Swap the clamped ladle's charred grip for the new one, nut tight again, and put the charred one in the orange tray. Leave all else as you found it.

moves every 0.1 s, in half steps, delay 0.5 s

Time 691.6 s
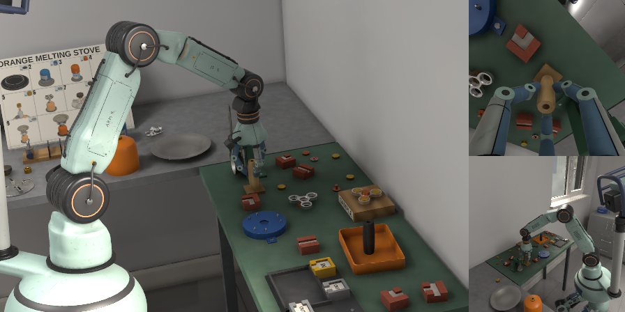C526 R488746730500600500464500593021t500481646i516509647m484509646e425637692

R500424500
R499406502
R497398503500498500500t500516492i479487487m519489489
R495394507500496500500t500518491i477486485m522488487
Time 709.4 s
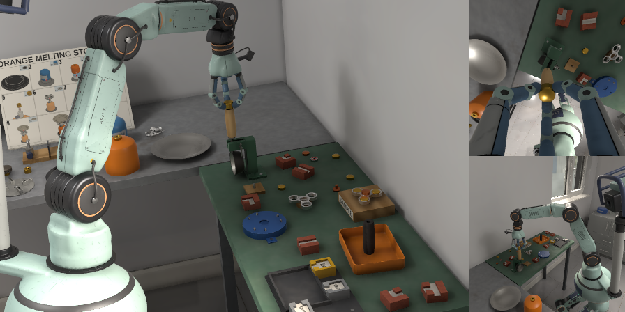C526 R475705754500600500504500400021t500481645i517508645m484509645e414633692

hold
R499502502t500508497i489495495m510493495
R499500502500498500500t500500499i499500500m501500500
R499500502500480500500t500498500i502501500m498501500
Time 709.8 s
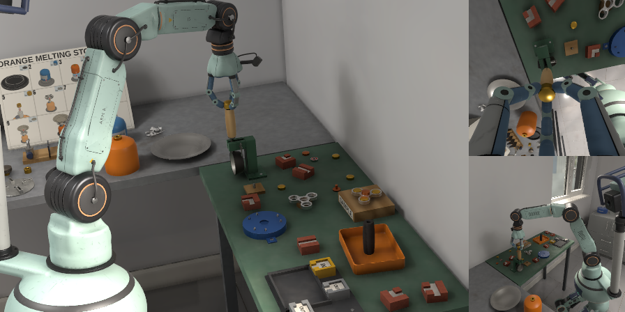C526 R475705754500600500448500415021t500481645i517508645m484509645e414632692

R499502502499456502500t500496500i503502500m497502500
R500502500499426502500m497502500
R502500501500400500500m498501500
R500500500500390500500i501500500
R500500500500388500500t500498500i502501500m498501500
R500500500500390500500t500497501i503502501m497502501
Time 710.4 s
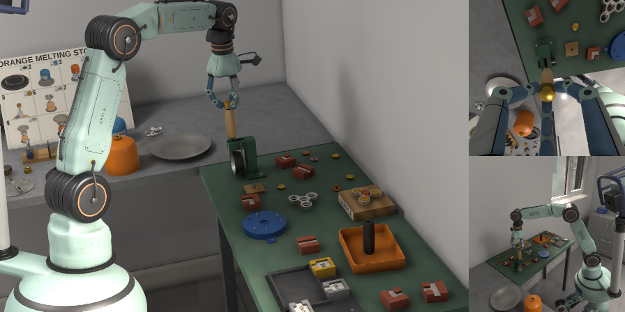C526 R474705754500600500457500410025t500479645i519510646m483510645e414632692

R500500500500388500500
R500500500500388500500t500498501m498501501
R500500500500390500500i501501500
R500500500500392500500
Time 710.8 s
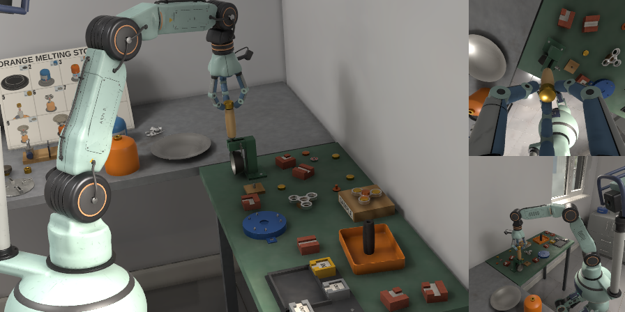C526 R474705754500600500529500404030t500477645i520511646m480511645e414633692

R500500500500392500500
R500500500500390500500m499501500
R500500500500388500500
R500500500499388502500
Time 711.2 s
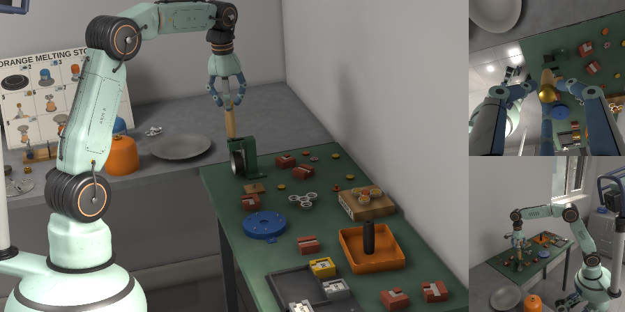C526 R475705754500600500591500458036t500474646i523513647m478513646e414633692

R500500500497388501500
R500500500500390500500
R500500500500390500500
R500500500500390500500
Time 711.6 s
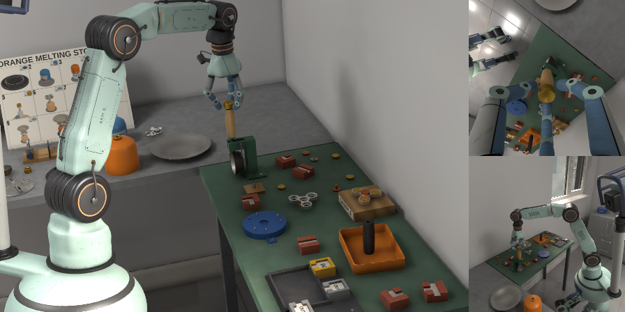C526 R475705754500600500588500548037t500474647i523513646m477513646e414632692

R500500500500388500500
R500500500500390500500
R500500500500390500500
R500500500500390500500
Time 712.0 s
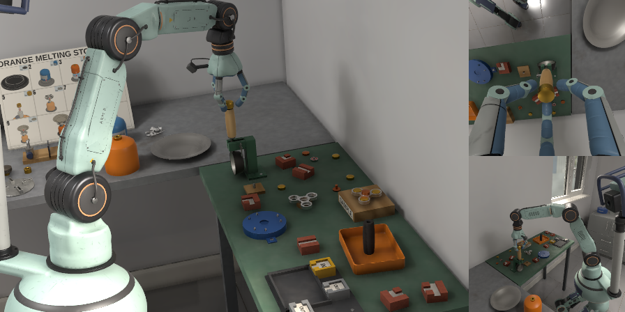C526 R474705754500600500523500597038t500474647i523513646m477514646e414633692

R500500500500388500500
R500500500500388500500
R500500500500390500500
R500500500500390500500
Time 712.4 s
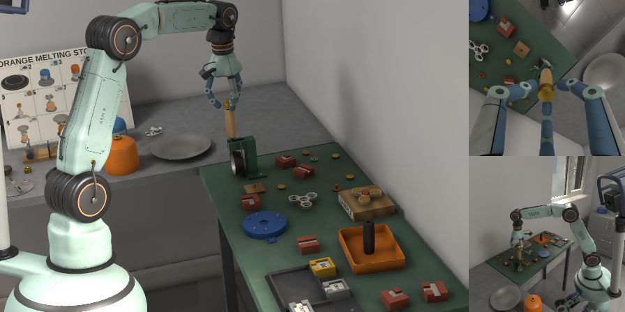C526 R474705754500600500452500588038t500474647i523513646m477514646e414633692

R500500500500394500500t500506500i495497500m504497500
R500500500500414500500t500512500i490494500m509494500
R500500500500440500500i490494500m510494500
R500500500500468500500t500502500i495498500m506497500
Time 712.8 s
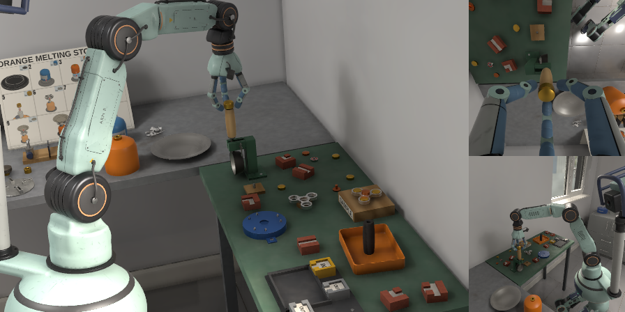C526 R474705754500600500402500522038t500474647i523513646m477514646e414633692

Rt500503499m501500500
Rt500511495i489492493m510494494
R500502500500508500500t500519491i480487487m519489488
R500502500501548498500t500523487i474484482m525486483
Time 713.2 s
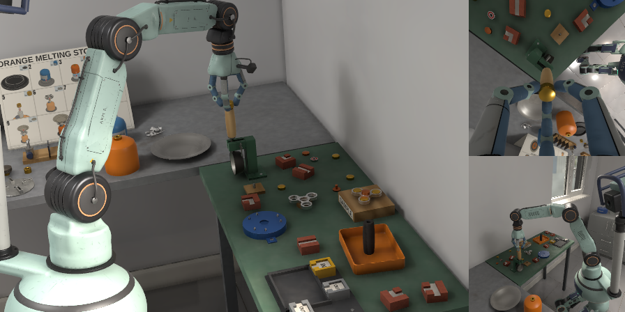C526 R475705754500600500411500454025t500480647i518510647m482511647e414633692

R500500500501588498500t500522488
R500500500500606500500m523486485
R498500499500610500500
R498500499500610500500
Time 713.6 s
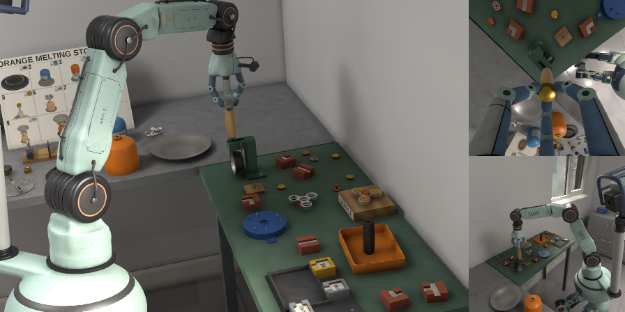C526 R475705754500600500415500447022t500481647i517510647m483509647e414633692

R497498501502610501500
R499498502502612501500
R499500502500610500500
R497500501500608500500
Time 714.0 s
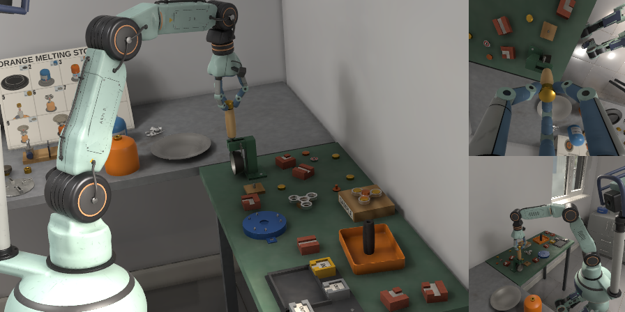C526 R475705754500600500402500519021t500482647i516510646m484509646e414633692

R497498501500610500500
R499498502500612500500i476484484
R499498502500612500500
R499498502502610501500
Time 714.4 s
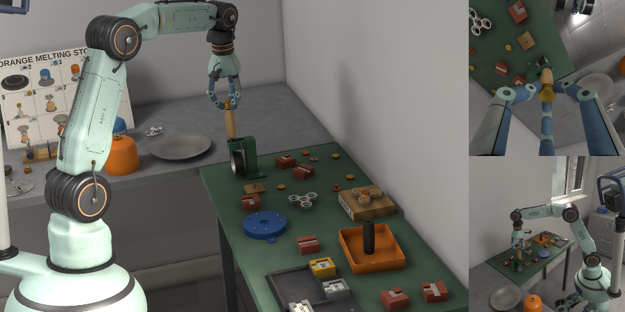C526 R475705754500600500439500579021t500482647i516510646m484509646e414633692

R499498502502610501500
R499498502500610500500
R499498502501610498500
R499498502501612498500
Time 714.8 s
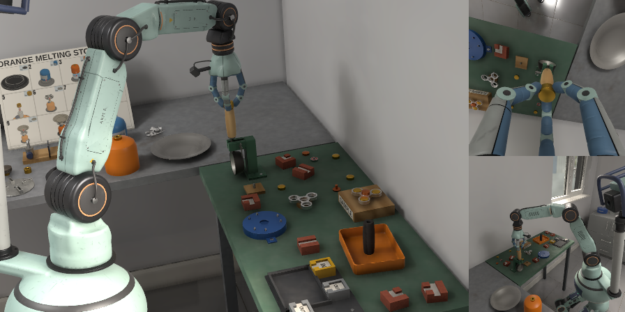C526 R475705754500600499518501598021t500482647i516509646m484509646e414633692

R499498502500610500500
R499498502500610500500
R499498502501610498500
R499498502501610498500
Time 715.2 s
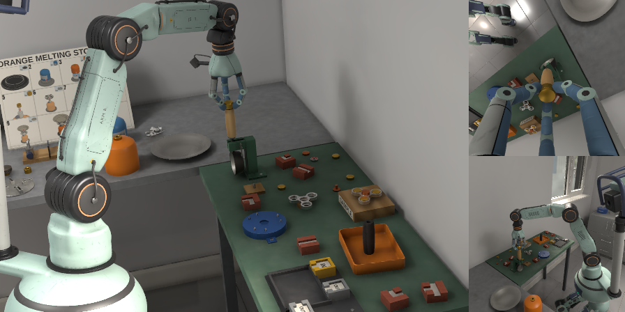C526 R475705754500600500585501553021t500482647i516509646m484509646e414633692

R499498502502610501500
R499498502502610501500
R500498500500610500500
R500498500500610500500
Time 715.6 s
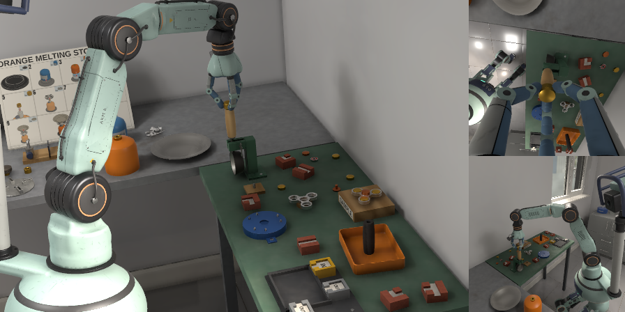C526 R475705754500600499596500472021t500482647i516509646m484509646e414633692

R500498500500610500500
R500498500500612500500
R500498500498602499500
R500498500498564499500
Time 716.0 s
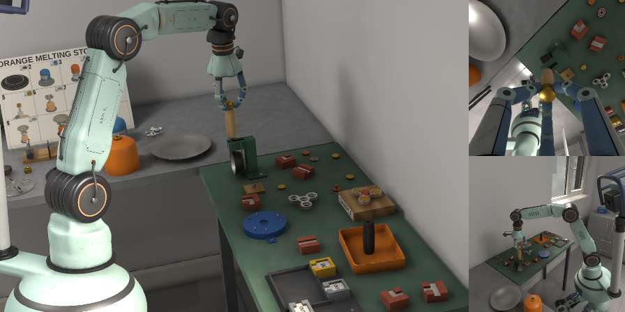C526 R475705754500600500535500406021t500482647i517509646m484510646e414633692

R500498500500522500500
hold
Rt500521489m522485485
hold
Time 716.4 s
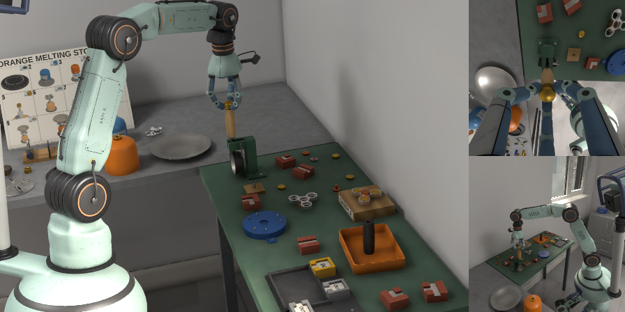C526 R475705754500600500464500407021t500482647i517509646m484510646e414633692

hold
R500496500
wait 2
Rt500511495i487491493m512492493
R498498499500496500500t500499500i499500500m501500500
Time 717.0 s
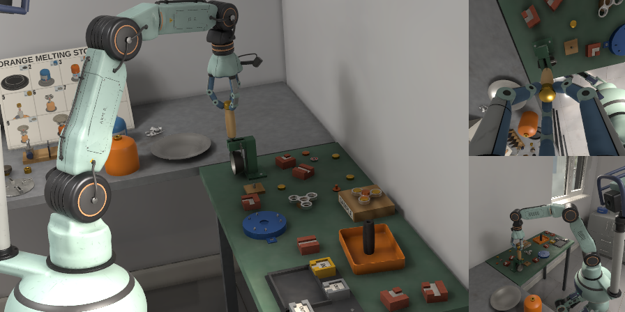C526 R475705754500600500448500415021t500482647i517509646m484509646e414633692

R498498499500478500500t500498500i502501500m498501500
R500498500500456500500t500496500i503502500m497502500
R500500500500426500500t500493499i506503499m493504499
R500502500500402500500t500493499i506503499m493504500
R500500500500392500500t500496500i504502500m496502501
R500500500500388500500m499501501
R500500500500390500500
R500500500500390500500
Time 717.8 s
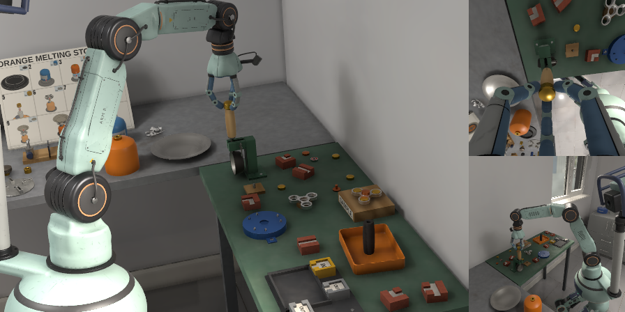C526 R475705754500600500463500407026t500479647i519511647m482510646e414633692

R500500500500388500500
R500500500500390500500i499500500
R500500500500388500500
R500500500499390502500
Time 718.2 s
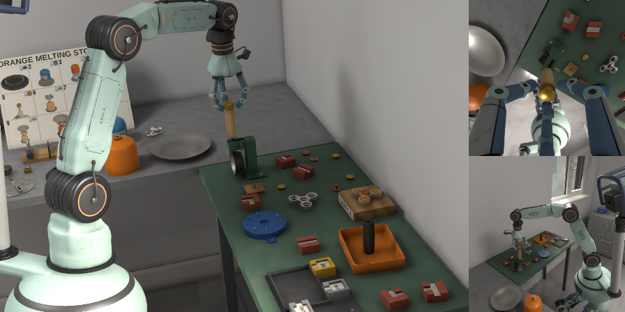C526 R475705754500600500539500408039t500473647i524514647m476514647e414633692

R500500500499390502500
R500500500500390500500
R501500498500390500500
R500500500500390500500
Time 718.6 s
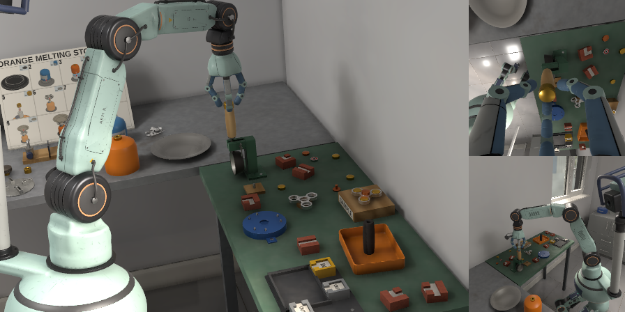C526 R475705754500600500595500468038t500473647i524514647m477514647e414632692

R500500500500390500500
R500500500500388500500
R500500500500388500500
R500500500500388500500
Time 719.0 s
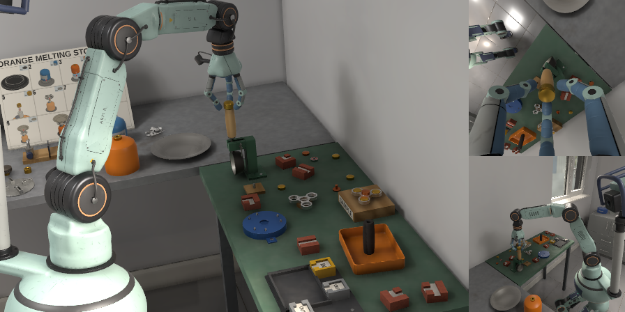C526 R474705754500600500587500549038t500473647i523514647m477514647e414633692

R500500500500390500500
R500500500500392500500
R500500500500390500500
R500500500500388500500
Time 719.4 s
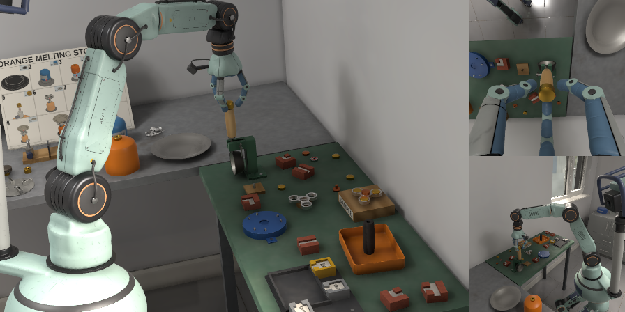C526 R474705754500600500523500597038t500473647i523514647m477514647e414633692

R500500500501388498500
R500500500501392498500
R500500500500388500500
R500500500500392500500t500506500i495497500m505497500
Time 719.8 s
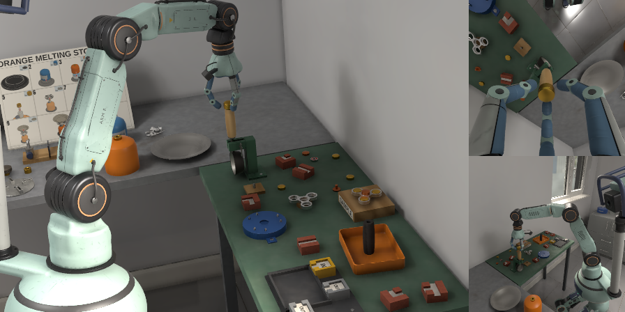C526 R474705754499600500443500582038t500473647i523514647m477514647e414633692

R500500500500414500500t500512500i490494500m511494500
R500500500500440500500t500512500i490494500m510494500
R500500500500468500500t500506498i493495497m508495497
Rt500511493i486491491m514492491
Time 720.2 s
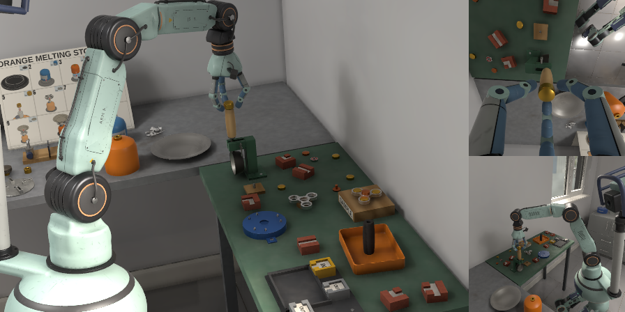C526 R475705754500600500401500513038t500473647i523514647m477514647e414632692

Rt500518489i478486484m523487484
R500500500500508500500t500519489i477486484m524487484
R500498500500546500500i478486485
R500498500500588500500
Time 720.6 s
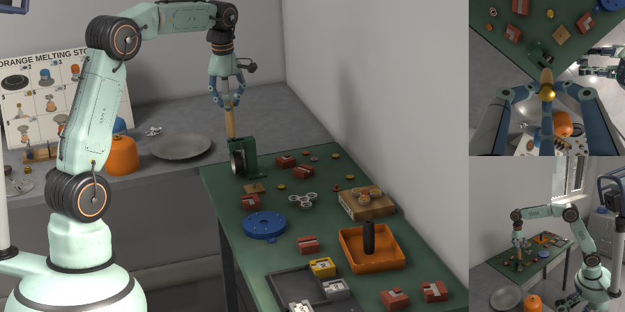C526 R475705754500600500413500450024t500480648i517511648m483510648e414633692

R500498500500608500500m522487485
R500498500500610500500
R500498500500612500500
R500498500500610500500
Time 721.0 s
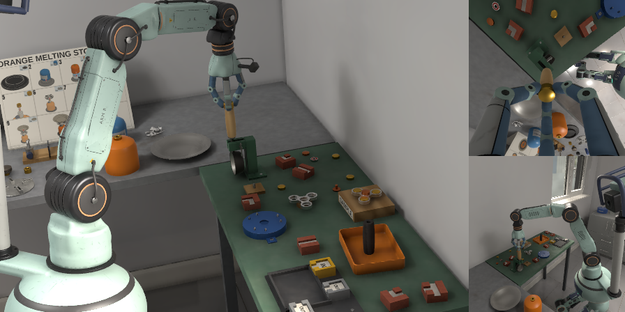C526 R475705754500600500412500452021t500481646i516509646m484509646e414633692

R500498500500608500500
R500498500500610500500
R498498499500610500500
R498498499500610500500
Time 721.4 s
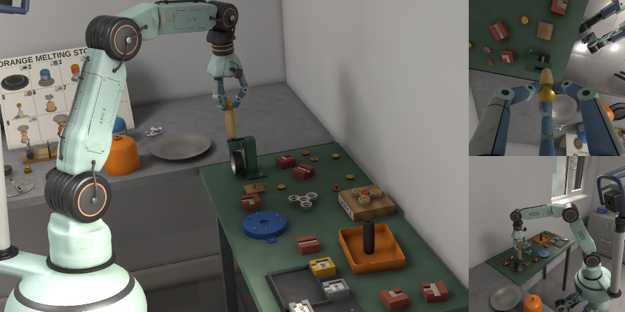C526 R475705754500600500402500519021t500481646i516509646m485509646e414633692

R498498499500610500500
R498496499500612500500
R500496500500612500500
R500498500500612500500
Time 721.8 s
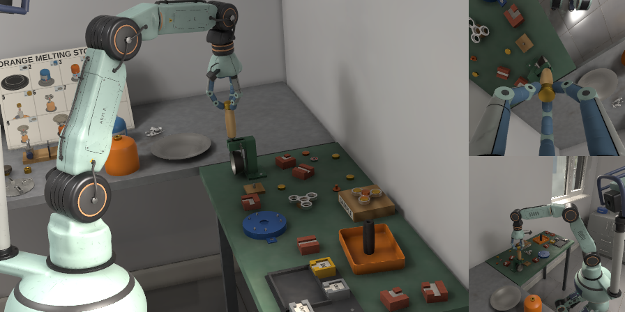C526 R475705754500600500448500585021t500481646i516509646m485509646e414633692

R498496499500608500500m522486485
R498496499500610500500
R498498499500610500500
R498496499501610498500
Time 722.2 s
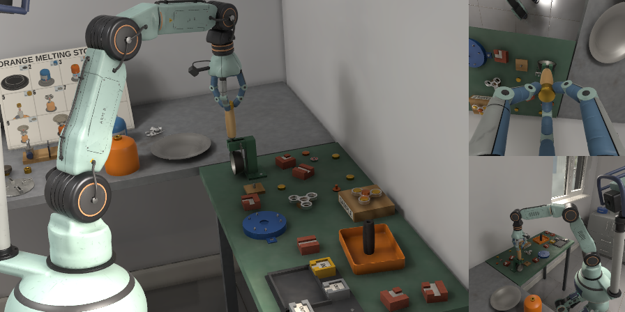C526 R475705754500600500528500596021t500481646i516509646m484510646e414633692

R498496499501610498500
R498496499502610501500
R499496502502612501500
R499496502500610500500
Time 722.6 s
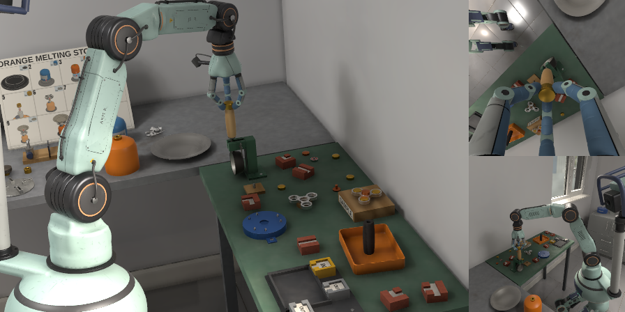C526 R475705754500600499590500543021t500481646i516509646m484509646e414633692

R498496499500610500500
R500496500500610500500
R499496502500610500500
R499496502501608498500
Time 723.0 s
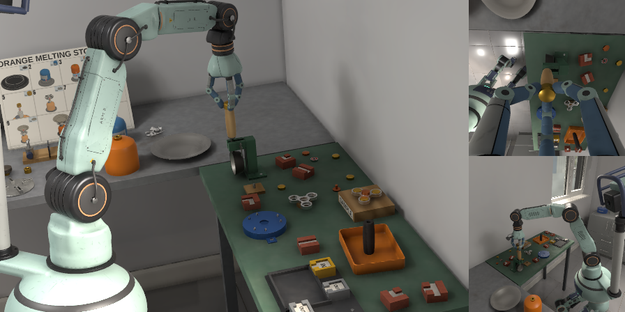C526 R475705754500600500593500463021t500481646i516509646m484509646e414633692

R500496500501610498500
R500496500500602500500
R500496500500566500500
hold
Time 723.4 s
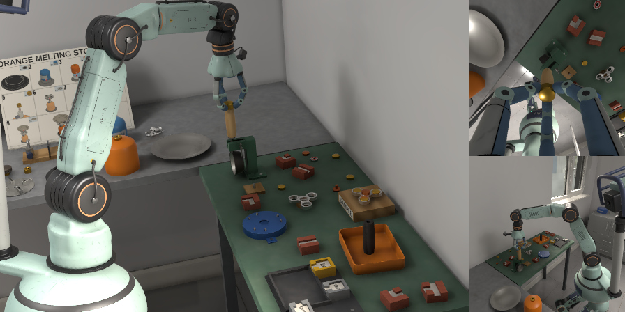C526 R475705754499600500535500406021t500481646i516509646m484509646e414633692

hold
hold
hold
hold
